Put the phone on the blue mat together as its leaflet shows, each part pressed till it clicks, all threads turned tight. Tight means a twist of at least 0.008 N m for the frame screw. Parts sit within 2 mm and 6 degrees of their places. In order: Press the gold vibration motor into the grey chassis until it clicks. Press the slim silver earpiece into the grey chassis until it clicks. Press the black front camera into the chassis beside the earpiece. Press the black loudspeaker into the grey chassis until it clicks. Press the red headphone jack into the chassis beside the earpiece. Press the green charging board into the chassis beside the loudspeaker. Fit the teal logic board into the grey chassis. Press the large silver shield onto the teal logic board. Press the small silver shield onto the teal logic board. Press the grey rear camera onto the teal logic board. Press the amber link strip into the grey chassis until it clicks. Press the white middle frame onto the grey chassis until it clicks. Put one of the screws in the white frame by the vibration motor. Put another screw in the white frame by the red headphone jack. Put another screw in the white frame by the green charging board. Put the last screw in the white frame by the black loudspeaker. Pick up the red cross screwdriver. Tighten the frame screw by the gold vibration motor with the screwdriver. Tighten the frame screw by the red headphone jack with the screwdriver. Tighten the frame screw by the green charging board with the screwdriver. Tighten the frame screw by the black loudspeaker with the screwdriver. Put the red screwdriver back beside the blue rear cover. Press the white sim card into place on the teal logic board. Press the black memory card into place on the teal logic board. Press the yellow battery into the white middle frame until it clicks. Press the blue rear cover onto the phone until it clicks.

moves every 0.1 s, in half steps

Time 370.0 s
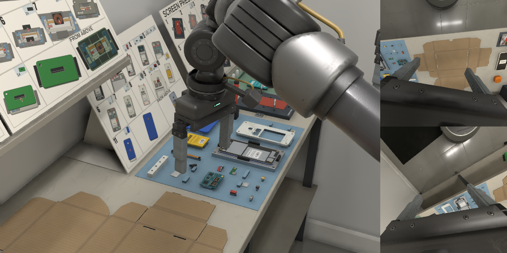C529 R621634552500600500433500426110e681550550 L517640481500600500433500426110e530558420

hold
L511500493
L528500484
L553498473
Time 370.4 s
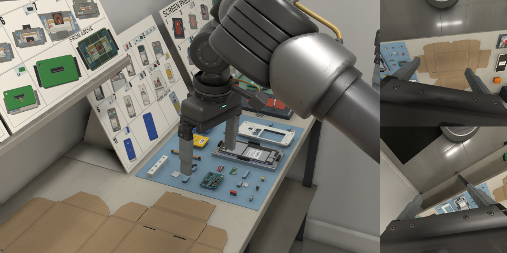C529 R620634552500600500433500426110e681550550 L520640479500600500433500426110e529557419

L574498463
L572498463
L551500472
L527500486
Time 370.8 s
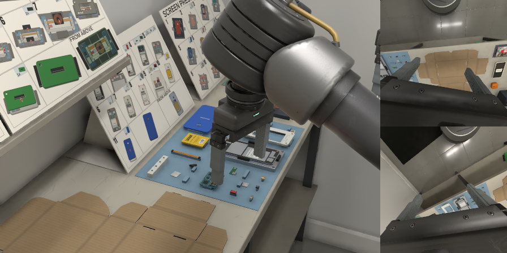C529 R621634552500600500433500426110e681550550 L533639472500600500433500426110e526556412

hold
hold
L501500498
Le503494500
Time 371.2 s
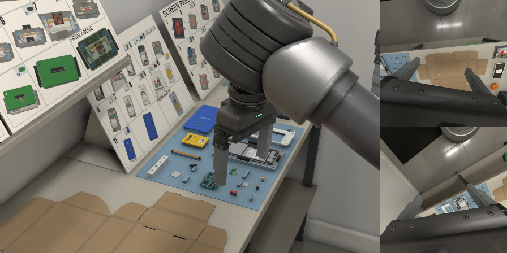C529 R620634552500600500433500426110e681550550 L534640472500600500433500426110e526556412

L501500498
hold
B501500499
B504500494
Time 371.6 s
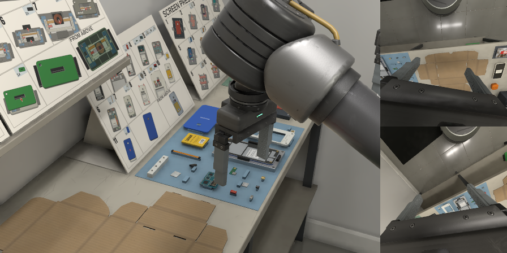C529 R621634552500600500433500426110e681550550 L534640472500600500433500426110e527555412

B510500484
B517500472
R502502504 L499502507 B524499462
B530499452
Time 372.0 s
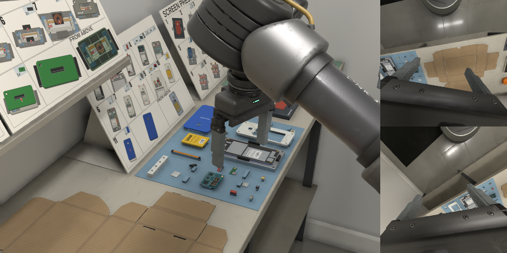C529 R628634560500600500426501432110e686550552 L534639489500600500426500432110e522555426

B535498444
B540498436
L503498500 B545497429
R503502503 L503500503 B547497425
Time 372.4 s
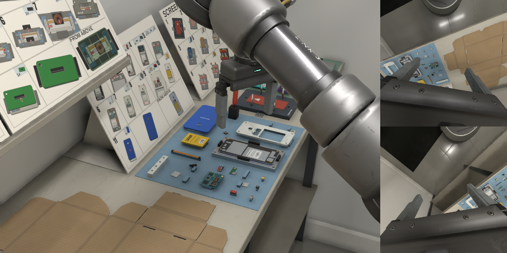C529 R646634576500600500415500448110e701550557 L540639524500600500415500448110e517555463

B550496420
B551496419
B552496419
B551496420
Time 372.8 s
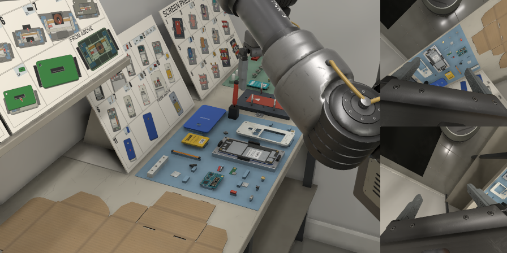C529 R672634591500600500405500469110e721550558 L557640565500600500405500469110e520555511

B549496423
B547496426
B543497433
R500498497 B539497440
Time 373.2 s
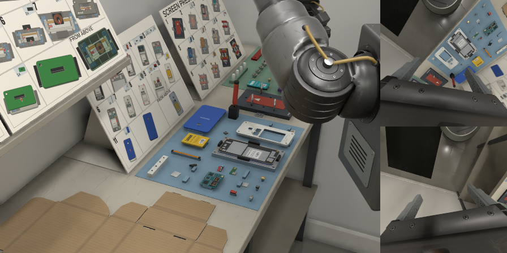C529 R698634598500600500400500490110e739550556 L580640598500600500400500490110e532555554

B533498448
B528498456
B522499466
R497498497 L495498496 B515499476
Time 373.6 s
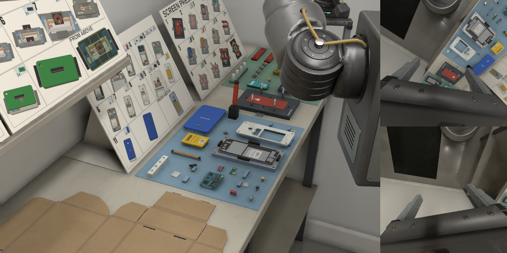C529 R713634600500600500400500502110e749550552 L595640614500600500400500503110e544555578

B508499488
R496496499 B503499497
B500499506
R497498497 L497498497 B500499515
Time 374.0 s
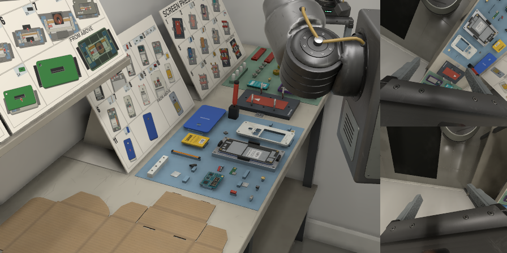C529 R712634601500600500400500502110e750550553 L594640615500600500400500502110e545555581

B501499525
B502499534
R496500505 L496502502 B502499543
B503499551
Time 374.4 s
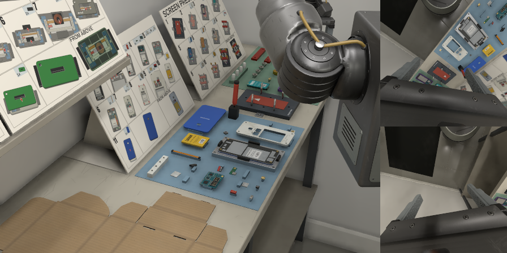C529 R699634611500600500400500492110e742550565 L580640611500600500400500492110e536555574

B504499558
B504499564
L498500499 B504499570
B504499575
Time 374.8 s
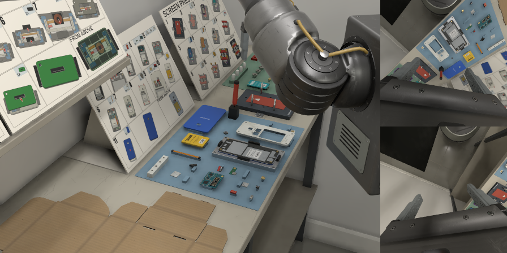C529 R672634623500600500404500473110e724550586 L556640601500600500404500473110e520555557

B505499579
R497498497 B505499583
B506499586
R498500499 B506499587
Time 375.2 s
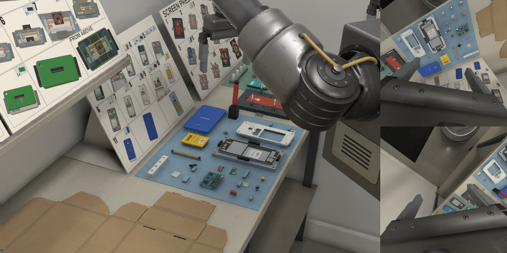C529 R636634631500600500413500451110e697550608 L529640582500600500413500451110e505555531

B506499586
R500500500 B505499587
B505499585
L500498497 B506499582
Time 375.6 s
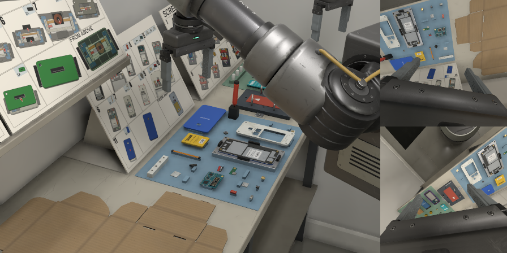C529 R599634631500600500428500431110e663550622 L506640557500600500427500431110e496555501

B506499578
B505499575
L502500501 B505499569
B505499561
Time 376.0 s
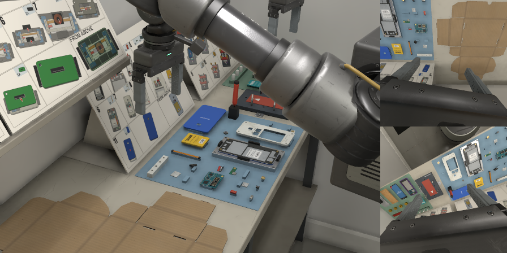C529 R568634623500600500443500418110e631550628 L493640532500600500443500418110e494555474

R503498500 B504499553
B504499546
R504500501 B503499538
B503499529
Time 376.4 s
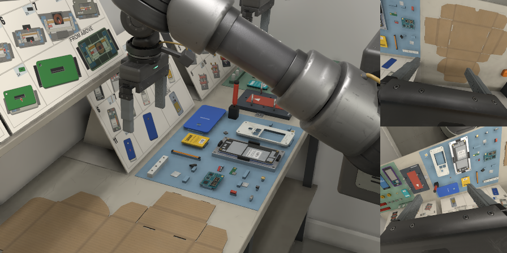C529 R551634615500600500454500411110e611550629 L487640515500600500454500411110e496555457

L502500501 B502499520
R503500503 B502499510
L502498504
R503500503 L502498504
